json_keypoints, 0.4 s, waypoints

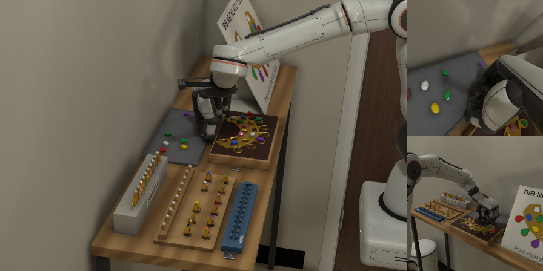R 619 -3 861, -1 -1 -100, 43 -90 0, 0, tips 24 50 155, 26 78 157, 9 62 98, -14 57 88, -30 57 79. Base. Camera 338 1573 1685, 16 -87 -46, -98 -19 4
{"arm": {"points": [620.5, -2.4, 980.7, 615.0, 5.6, 860.7, 623.7, -12.5, 860.8], "thumb": [24.5, 50.2, 155.0], "index": [26.2, 78.1, 157.1], "middle": [9.0, 61.6, 98.4], "ring": [-13.6, 57.1, 88.2], "little": [-30.1, 56.7, 79.0]}, "base": [0.0, 0.0, 0.000]}

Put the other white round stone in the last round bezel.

{"arm": {"points": [566.6, 46.7, 1041.6, 561.4, 54.6, 921.5, 570.1, 36.6, 921.6], "thumb": [25.1, 54.0, 153.6], "index": [27.1, 75.3, 155.3], "middle": [9.1, 62.6, 93.9], "ring": [-14.1, 58.6, 84.7], "little": [-30.3, 58.1, 75.7]}}
